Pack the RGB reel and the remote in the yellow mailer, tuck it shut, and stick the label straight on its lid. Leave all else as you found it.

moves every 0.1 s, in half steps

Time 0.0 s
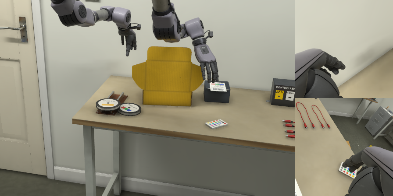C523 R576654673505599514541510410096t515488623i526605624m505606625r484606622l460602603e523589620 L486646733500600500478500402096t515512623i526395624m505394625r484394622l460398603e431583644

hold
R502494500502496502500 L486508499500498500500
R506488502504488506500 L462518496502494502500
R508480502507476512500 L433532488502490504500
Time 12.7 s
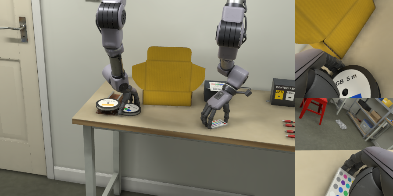C523 R583694630499600499412499452081t515499625i525595626m505595625r485595621l463589609e579588597 L487694664500600501445501416096t515528615i526393624m505394625r484400622l462405607e472577607

Rt501521501
Lm500505501
Lt500497502i500503501m500503501
Lt500490505i499507502m500505501
Lt500484507i499511503m500507501
Lt500484506i499510503m500508501
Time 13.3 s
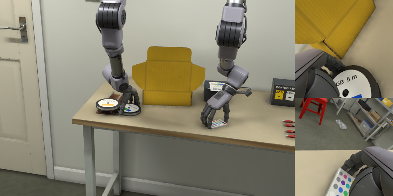C523 R583694630499600499412499452081t515499625i525595626m505595625r485594621l463589609e579588597 L487694664500600501445501416096t515523618i526397625m505394625r484400622l462406607e472577607

Lm500509501r500502500l500498499
Lt500490504i500508502m500506501
Lt501496502i500506502m500502501r500501500
Lt501498501i500504501m500500501
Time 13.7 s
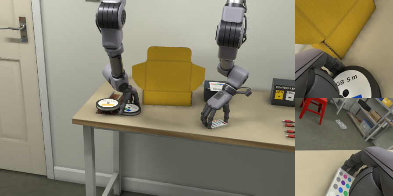C523 R583694630499600499412499452081t515499625i525595626m505595625r485594621l463589609e579588597 L487694664500600501446501416096t515524617i526396625m505398625r485401622l462406607e472577606

L496504496t501499501i500502501m500499500l500498499
L496502494t500499501i500499500m500500499l500499500
L496500494t499499500m500499500r500499500
Lt499499498i500499499
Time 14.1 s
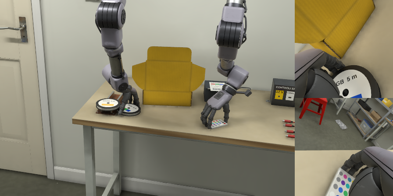C523 R583694630499600499412499452081t515499625i525595626m505595625r485594621l463589609e579588597 L487694663500600500446500416096t515524617i526395624m505396625r485401622l462406607e472577606

L498500498t500500498m500499500r500498500l500499499
Lt500501498i500498500m500499500r500498500l500498499
Lt500505499i500499500m500502500r500499500l499496498
Lt501501502i500502501m500504500
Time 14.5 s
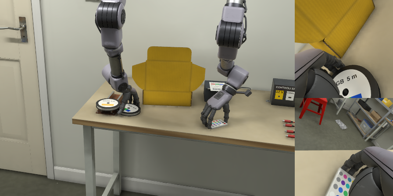C523 R583694630499600499412499452081t515499625i525595626m505595625r485594621l463589609e579588597 L487694663500600500446500416096t514527615i526394624m505396625r484399622l461403606e472576606

Lt501495503i500504501l499497499
Lt501491504i500503501
Lt500492504i500502501
Lt500501501i500506502m500503501r500503500l500502501
